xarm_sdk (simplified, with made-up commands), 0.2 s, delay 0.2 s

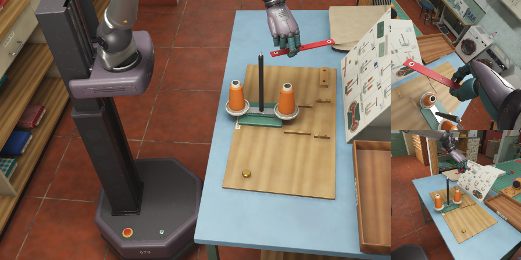R 614 -141 329, 8 2 -100, 29 -96 0, 15, tips 15 31 125, 23 61 126, 6 61 125, -10 43 56, -22 42 51. Base. Camera 465 -1248 1186, -10 68 -73, 99 3 -11
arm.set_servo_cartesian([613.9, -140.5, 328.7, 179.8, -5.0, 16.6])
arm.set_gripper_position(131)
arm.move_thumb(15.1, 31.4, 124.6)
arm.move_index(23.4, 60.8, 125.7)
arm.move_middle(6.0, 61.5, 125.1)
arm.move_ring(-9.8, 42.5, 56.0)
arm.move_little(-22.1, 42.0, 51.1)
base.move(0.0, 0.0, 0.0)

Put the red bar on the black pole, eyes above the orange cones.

arm.set_servo_cartesian([509.6, -97.3, 326.8, 179.7, -4.5, -4.6])
arm.set_gripper_position(2)
arm.move_thumb(17.2, 50.0, 118.5)
arm.move_index(21.9, 50.5, 122.3)
arm.move_middle(5.4, 53.7, 121.4)
arm.move_ring(-9.9, 42.3, 56.0)
arm.move_little(-21.8, 42.1, 51.2)
